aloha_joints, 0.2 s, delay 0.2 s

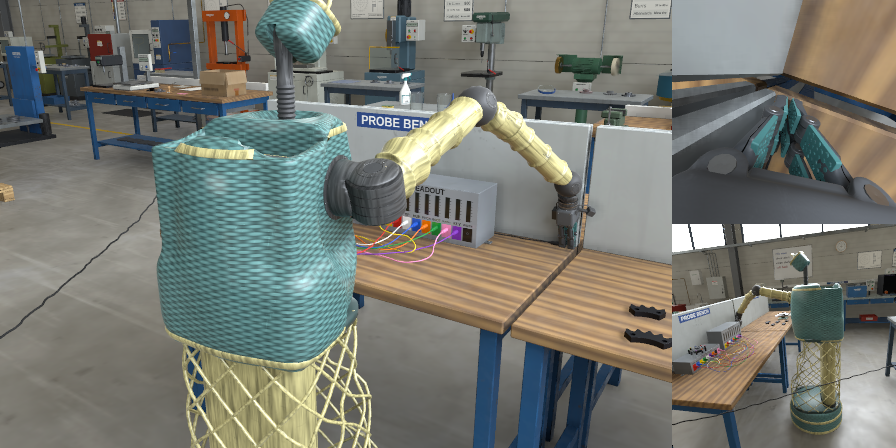R joints 109 8 -29 64 44 -38 51, 938 -562 19, 25 -5 -97, -95 15 -26, 5. Torso joints 700. Base. Camera -1195 -770 774, 84 44 -32, 45 -89 -2
[1.899, 0.148, -0.504, 1.125, 0.768, -0.668, 0.890, 0.04, 0.700, 0.000, 0.000, 0.000]

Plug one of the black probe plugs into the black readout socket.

[1.963, 0.109, -0.528, 1.232, 0.772, -0.666, 0.941, 0.05, 0.700, 0.000, 0.000, 0.000]
